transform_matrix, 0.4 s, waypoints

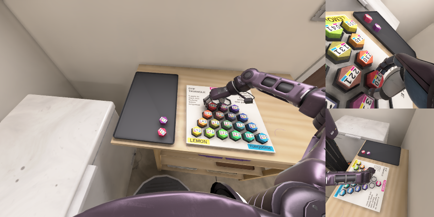R 473 -288 883, 0 0 -100, 19 98 0, 40, tips 13 12 104, 20 65 105, 5 65 105, -8 35 48, -18 35 44. Base. Camera 123 -9 1386, 57 -4 -82, -8 -100 0
matrix: -0.982 0.186 0.003 0.473 0.186 0.982 0.000 -0.288 -0.003 0.001 -1.000 0.883; gripper: 0.040; thumb: 0.013 0.012 0.104; index: 0.020 0.065 0.105; middle: 0.005 0.065 0.105; ring: -0.008 0.035 0.048; little: -0.018 0.035 0.044
base: 0.000 0.000 0.000

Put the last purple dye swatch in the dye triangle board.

matrix: -0.983 0.186 0.006 0.472 0.186 0.983 0.003 -0.282 -0.005 0.004 -1.000 0.907; index: 0.020 0.066 0.105; middle: 0.005 0.066 0.105; ring: -0.008 0.034 0.053; little: -0.018 0.033 0.049
base: 0.000 0.000 -0.001
